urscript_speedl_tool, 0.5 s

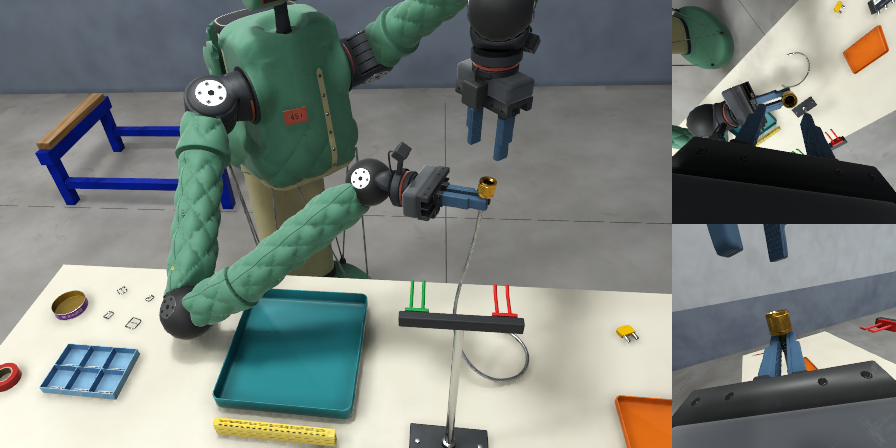R 195 547 702, 88 -7 -47, -47 -7 -88, 9. L 197 442 710, 0 100 0, 48 0 -88, 50. Camera 930, -6 63 77, 100 9 0

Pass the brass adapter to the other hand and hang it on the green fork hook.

speedl(in_tool([-0.001, -0.001, 0.001, 0.00, 0.00, 0.00]), a=5) # right
rq_move(254) # right
speedl(in_tool([0.006, 0.022, 0.101, 0.10, -0.23, -0.12]), a=5) # left
rq_move(140) # left
